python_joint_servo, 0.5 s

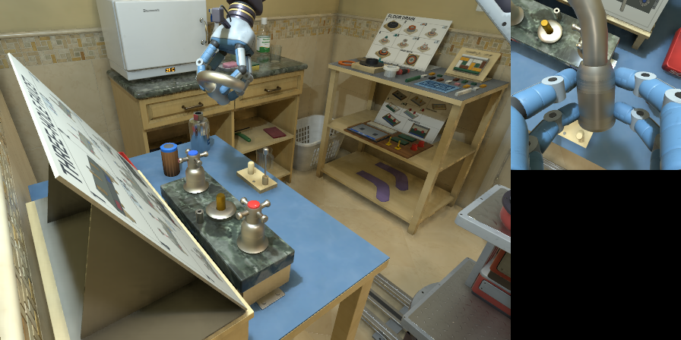R joints 64 41 67 36 75 -11, 711 -549 252, 52 25 -82, 45 -89 1, 29, tips 19 -22 146, 18 23 146, -18 23 146, -18 -23 145. Torso joints 404. Base. Camera 1054 41 467, -52 -68 -52, -81 59 3
arm.servo_j([1.119, 0.721, 1.163, 0.636, 1.317, -0.199])
arm.gripper.move(0.029)
arm.move_thumb(0.019, -0.022, 0.146)
arm.move_index(0.018, 0.023, 0.146)
arm.move_middle(-0.018, 0.023, 0.146)
arm.move_ring(-0.018, -0.023, 0.145)
torso.move(0.404)
base.move(0.000, 0.000, 0.000)

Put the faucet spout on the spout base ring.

arm.servo_j([1.209, 0.557, 1.718, 1.349, 1.193, -0.628])
arm.gripper.move(0.015)
arm.move_thumb(0.019, 0.003, 0.134)
arm.move_index(0.018, -0.013, 0.128)
arm.move_middle(-0.018, -0.013, 0.129)
arm.move_ring(-0.018, 0.013, 0.129)
